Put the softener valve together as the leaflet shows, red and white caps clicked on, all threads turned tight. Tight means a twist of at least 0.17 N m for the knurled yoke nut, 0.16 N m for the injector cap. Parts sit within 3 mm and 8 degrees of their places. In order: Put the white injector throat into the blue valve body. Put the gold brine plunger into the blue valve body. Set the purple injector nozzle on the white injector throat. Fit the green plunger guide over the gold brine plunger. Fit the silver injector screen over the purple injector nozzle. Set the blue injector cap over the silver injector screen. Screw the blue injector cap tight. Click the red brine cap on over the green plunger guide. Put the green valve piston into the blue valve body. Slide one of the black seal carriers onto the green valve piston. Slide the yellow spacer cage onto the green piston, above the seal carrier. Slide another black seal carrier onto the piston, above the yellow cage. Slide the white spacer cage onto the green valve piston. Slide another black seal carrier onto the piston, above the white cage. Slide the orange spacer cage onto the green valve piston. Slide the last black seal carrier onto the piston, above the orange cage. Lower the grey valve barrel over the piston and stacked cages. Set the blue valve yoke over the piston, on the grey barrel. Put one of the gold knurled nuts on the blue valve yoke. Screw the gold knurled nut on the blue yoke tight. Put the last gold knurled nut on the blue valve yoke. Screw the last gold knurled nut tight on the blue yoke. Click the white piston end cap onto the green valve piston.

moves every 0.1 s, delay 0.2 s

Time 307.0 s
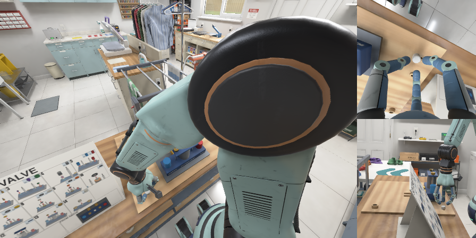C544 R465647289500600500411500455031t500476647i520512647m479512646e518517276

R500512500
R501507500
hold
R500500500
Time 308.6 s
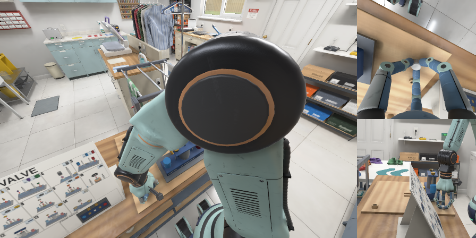C544 R466653289500600500411500455016t500484646i513508646m485508646e513519278

Rt500515492i482488488
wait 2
R501489501
R504477504500501500500
R513470511500504501500
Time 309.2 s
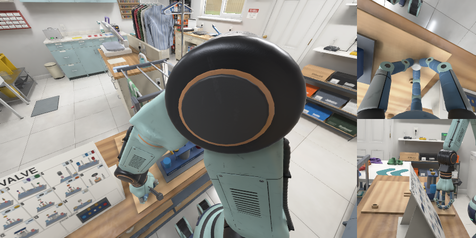C544 R466653289500600500411500455016t500485646i512508646m485509646e513519278

R522467519500507500500
R527465525500508500500
R529465528500508500500
R530465528500509499500
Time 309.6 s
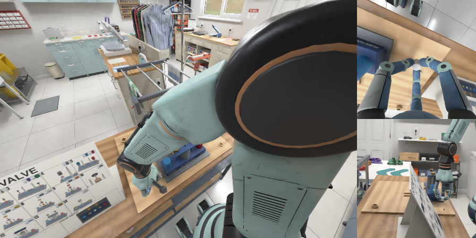C544 R471641294499600500408499460016t500485646i513508646m485509646e526514274

R531464529500509499500
R531465529501509499500
R531465529501509499500
R531464529500509499500
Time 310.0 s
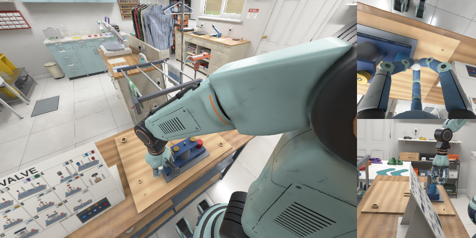C544 R482628305499600500404499470016t500485646i513508646m485509646e541511266

R531464529500510499500
R531466529501511499500
R529473527501511499500
R524494523500508499500
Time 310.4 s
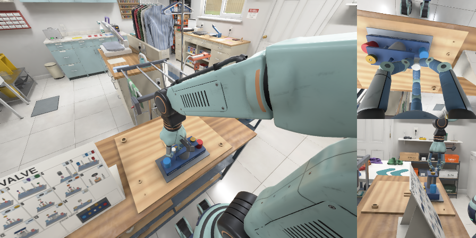C544 R497610318499600500401499486016t500485646i513508646m485509646e547510257

R517515517
R509523510
R503521503
R501512500
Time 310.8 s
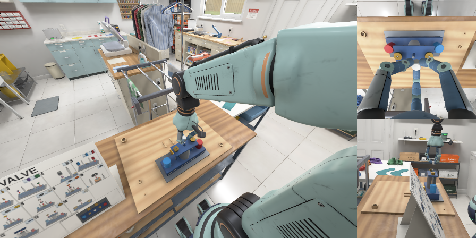C544 R508607328499600500400499497016t500485646i513508646m485509646e544510256

R500504500i483488489m520489487
hold
hold
hold
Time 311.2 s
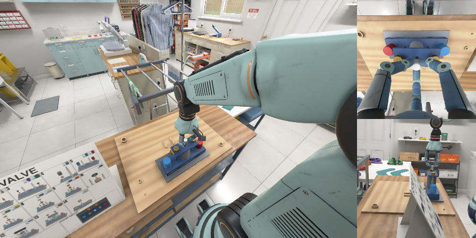C544 R509613329499600500400499496016t500485646i513508646m485509646e542510259

R500501501
R499503501
R499505501
R500506500
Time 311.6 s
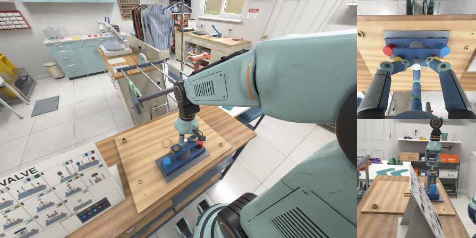C544 R509613329500600500400500496016t500484646i513507646m486509646e542510259

R500506500
R500506500
R500506500m518488489
R500505500
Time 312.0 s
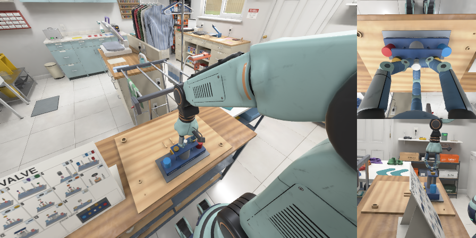C544 R508615329500600500400500496015t500484646i513507646m486509645e542511260

hold
hold
Rt500516492i481488488m519488488
Rt500525485i471483477m529483477
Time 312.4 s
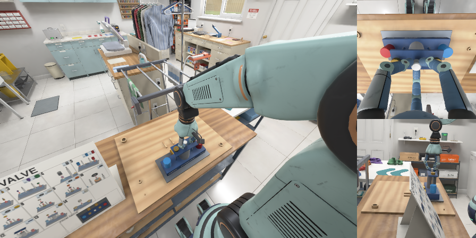C544 R508617329500600500400500496015t500484646i513507646m485508645e541511261

Rt500529481i466480471m533480471
R500502500
R500504500
R500506500
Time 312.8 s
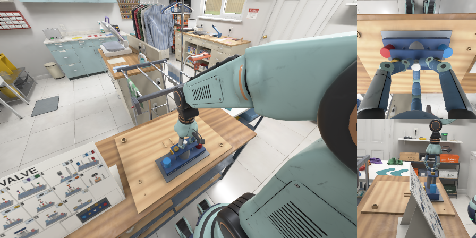C544 R508617329500600500400500496015t500485646i513507646m486508645e541511261

R500508500
R500510500
R500511500i466480470m533481473
R500500501
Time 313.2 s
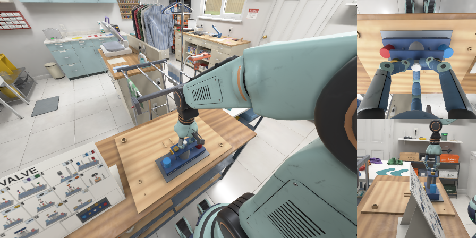C544 R508618329499600501400499496014t500485645i513507645m486508644e541511262

R500499500
hold
hold
hold
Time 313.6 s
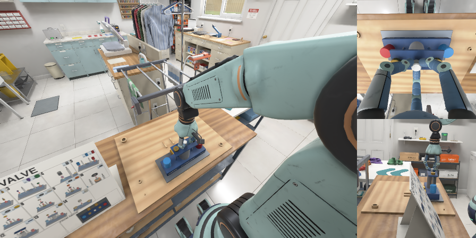C544 R508618329500600500400500496014t500486645i512507645m486508645e541511262

hold
R500501500t500523486i471483478m528484479
Rt500509496i488493494m512493494
Rt500499500i501500500m499500500
Rt500497500i502501500m498501500
Rt500496500i503502500m497502500
hold
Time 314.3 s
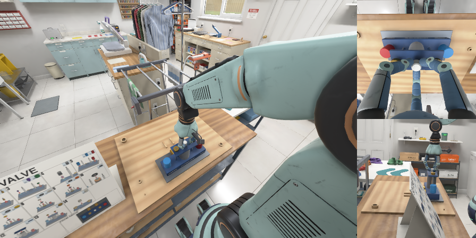C544 R508618329500600500400500496018t500484646i514508646m484509646e541511262

hold
hold
Rt500499500i503501500
Rt500498500
Rt500497501i503501500m499501501
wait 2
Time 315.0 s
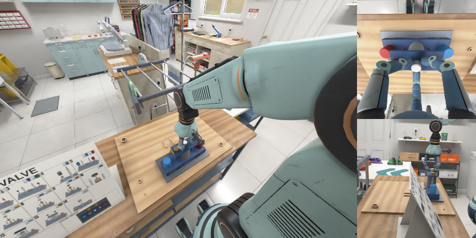C544 R508618329500600500400500496025t500480646i517510646m481511646e541511262

R500491500
R501480499t500494500i506503500m494503500
R503471496t500490500i509505500m491505500
R504466494t500491500
R505466491
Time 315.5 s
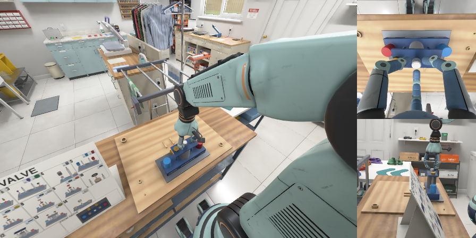C544 R509614329499600501400499496032t500476647i520512646m479512646e542510259

R506470490
R506477491
R504484494
R502493497
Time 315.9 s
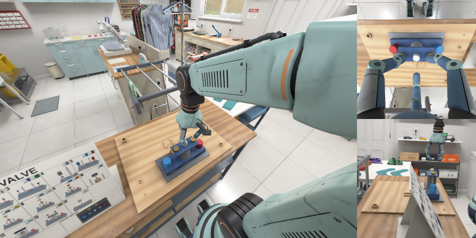C544 R510601326499600501400499496049t500467647i528516646m472516646e546510250

R500498499
hold
hold
hold
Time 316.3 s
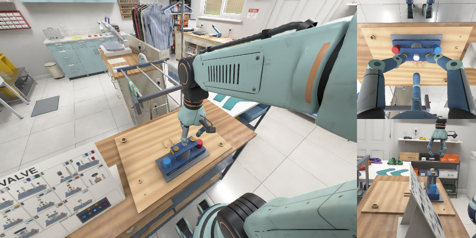C544 R512595324499600501400499496049t500467647i528516646m472516646e548511247

hold
hold
hold
hold
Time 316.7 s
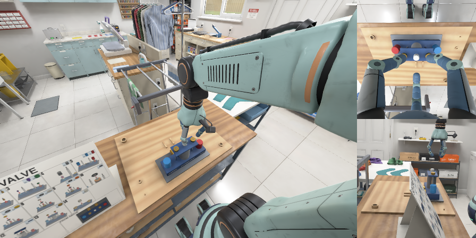C544 R512595324500600500400500496049t500467647i528516646m472517646e548511247

hold
hold
hold
hold
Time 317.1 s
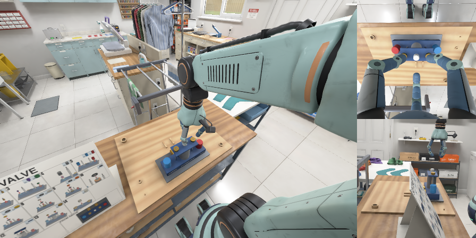C544 R512595324500600500400500496049t500467647i528516646m472517646e548511247

done
